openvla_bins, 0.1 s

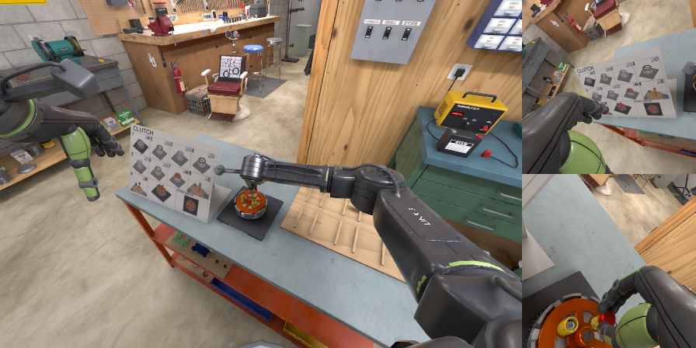R -32 58 743, -1 73 68, 6 -68 73, 11, tips 13 36 123, 24 58 124, 7 67 125, -9 40 59, -21 40 54. L -277 -8 349, 0 74 67, 22 66 -72, 96, tips 15 12 123, 21 -106 124, 4 -106 125, -13 -107 122, -28 -104 102. Base. Camera 656, 0 -74 -68

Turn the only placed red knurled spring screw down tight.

128 128 128 128 138 138 0 128 129 127 128 127 128 128 127 127 128 128 128 128 129 127 128 128 128 128 128 128 255 128 128 128 128 128 128 128 128 128 128 128 128 128 128 128 128 128 128
